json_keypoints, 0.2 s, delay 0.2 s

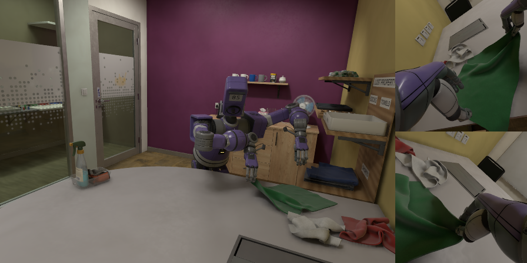R 475 -51 101, 8 -4 -100, 90 -44 9, 0, tips 16 45 122, 20 57 126, 4 54 124, -12 51 122. L 466 252 172, -1 0 -100, -87 50 0, 47, tips 15 -16 125, 21 -78 126, 4 -78 126, -12 -79 121. Base. Camera 1446 -769 617, -90 37 -22, 37 93 4
{"right": {"points": [466.4, -46.2, 220.4, 466.4, -46.9, 100.0, 484.3, -55.6, 101.7], "thumb": [16.2, 44.7, 122.1], "index": [20.0, 57.1, 125.5], "middle": [4.3, 53.7, 124.5], "ring": [-12.2, 50.5, 121.5]}, "left": {"points": [466.7, 251.6, 291.9, 437.2, 268.3, 172.0, 495.0, 234.9, 171.7], "thumb": [15.2, -16.1, 124.6], "index": [20.9, -78.0, 125.7], "middle": [4.0, -77.6, 125.5], "ring": [-12.3, -78.6, 121.3]}, "base": [0.0, 0.0, 0.000]}

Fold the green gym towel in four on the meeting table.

{"right": {"points": [465.9, -46.2, 220.7, 465.9, -46.8, 100.3, 483.9, -55.5, 102.0], "thumb": [20.9, 76.6, 103.0], "index": [19.7, 33.1, 114.4], "middle": [4.7, 44.4, 119.4], "ring": [-12.2, 50.6, 121.4]}, "left": {"points": [465.9, 251.7, 292.0, 436.7, 268.2, 172.1, 494.2, 235.1, 171.9], "thumb": [15.4, -16.1, 124.7], "index": [20.9, -77.4, 125.2], "middle": [4.0, -77.6, 125.0], "ring": [-12.3, -78.9, 121.3]}, "base": [-34.8, -20.7, -0.223]}
